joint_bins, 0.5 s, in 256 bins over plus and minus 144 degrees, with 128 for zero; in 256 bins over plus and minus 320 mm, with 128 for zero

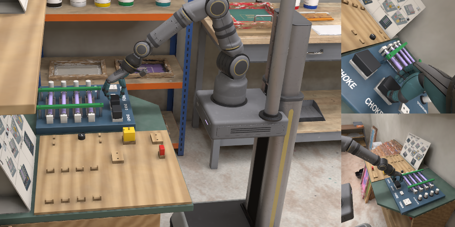R joints -19 16 -22 117 26 12 -25, 522 7 82, 1 -3 -100, 100 3 0, 31, tips 13 18 104, 18 62 105, 3 61 105. Torso joints 524. Base. Camera 682 1840 969, -18 -87 -46, -98 18 5

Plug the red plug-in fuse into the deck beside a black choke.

93 134 108 125 114 132 160 126 128 126 128 128 130 128 128 129 128 128 128 128 128
